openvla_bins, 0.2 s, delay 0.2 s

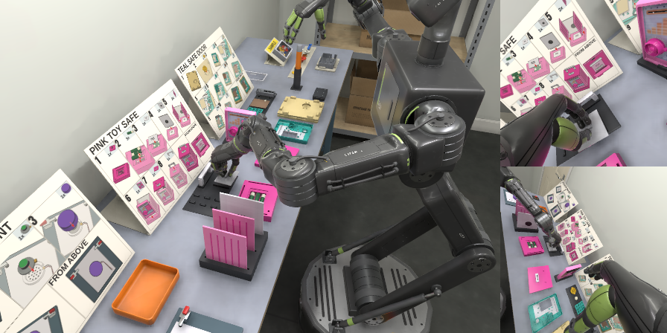R 180 -409 1267, 0 77 63, -94 21 -25, 96, tips 15 -12 123, 21 106 124, 4 106 125, -13 107 122, -28 104 102. L -73 19 1258, 1 77 63, 95 20 -25, 5, tips 15 -38 124, 24 -57 125, 6 -58 125, -10 -41 60, -22 -40 54. Base. Camera 880, -1 -77 -64

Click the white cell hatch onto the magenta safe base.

128 128 128 128 128 128 255 128 128 128 128 128 128 128 128 128 128 128 128 128 128 128 156 141 110 128 124 126 0 129 126 127 128 128 128 128 129 127 128 128 128 128 128 128 128 128 128
